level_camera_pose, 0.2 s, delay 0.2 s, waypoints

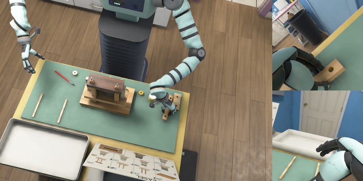R -395 1091 603, 54 79 -31, -35 -13 -93, 79, tips 13 -7 104, 20 85 105, 5 85 105. L 286 1275 432, -5 99 -16, -95 0 31, 19, tips 13 -22 104, 20 -54 105, 5 -54 105. Base. Camera 1312, 8 91 40, 100 -9 0
R401773401554579469465487407079t500500500i500500500m500500500 L572819358495599484405500531019t500500500i500500500m500500500 B500500500

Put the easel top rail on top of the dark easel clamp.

R401773401554579469465487407081m500501500 L572815358495599484405500531005t501486496i499507498m500507498
